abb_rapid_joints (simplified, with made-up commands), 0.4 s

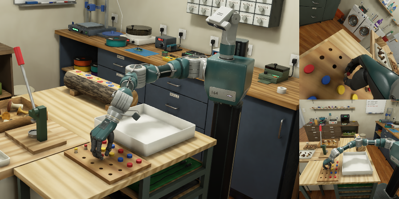R joints 88 32 -90 56 63 -61 46, 764 -236 36, -1 -1 -100, 97 -26 -1, 18, tips 16 30 124, 23 64 125, 6 64 125, -10 40 65, -21 39 59. Torso joints 616. Base. Camera 1965 556 800, -84 -42 -34, -47 88 6
MoveAbsJ [87.9,32.4,-89.6,56.2,63.1,-61.3,45.6], v10, fine, tool0;
g_MoveTo 18.2;
Set_thumb [15.6,30.4,123.7];
Set_index [23.3,63.7,125.0];
Set_middle [6.1,63.7,125.0];
Set_ring [-9.7,40.1,65.1];
Set_little [-21.1,39.4,58.5];
Set_torso [615.8];
Set_base [0.0,0.0,0.0];

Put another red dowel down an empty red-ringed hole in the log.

MoveAbsJ [87.6,32.4,-89.6,56.3,62.9,-61.1,45.8], v10, fine, tool0;
g_MoveTo 7.2;
Set_thumb [15.4,34.5,124.4];
Set_index [23.3,55.9,125.4];
Set_middle [6.1,55.9,125.3];
Set_ring [-10.5,40.1,66.1];
Set_little [-20.7,39.3,59.5];
